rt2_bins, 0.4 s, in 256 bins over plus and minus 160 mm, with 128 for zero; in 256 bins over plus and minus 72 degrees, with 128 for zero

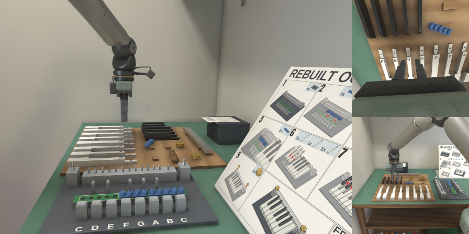R 496 -362 82, 0 1 -100, -100 0 0, 25. Base. Camera -345 -347 262, 95 -22 -21, -21 -98 4

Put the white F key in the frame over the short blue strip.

0 200 141 117 128 128 128 197 128 128 128
